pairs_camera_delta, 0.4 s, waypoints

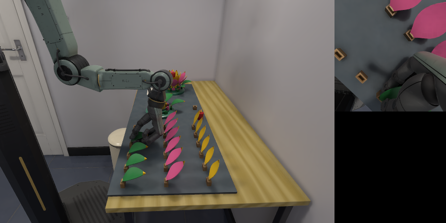R -128 107 767, -78 63 7, 59 67 45, 0, tips 20 46 149, 31 64 151, 8 63 151, -13 49 79. Base. Camera 509, 0 -88 -47

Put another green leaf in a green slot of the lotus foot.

position x=+1 y=-10 z=-6 thumb thumb_x=+0 thumb_y=+9 thumb_z=-3 index index_x=-1 index_y=-6 index_z=-2 middle middle_x=-1 middle_y=-5 middle_z=-3 ring ring_x=+0 ring_y=+0 ring_z=-4 | base forward=+0 left=+0 turn_left=+0.0
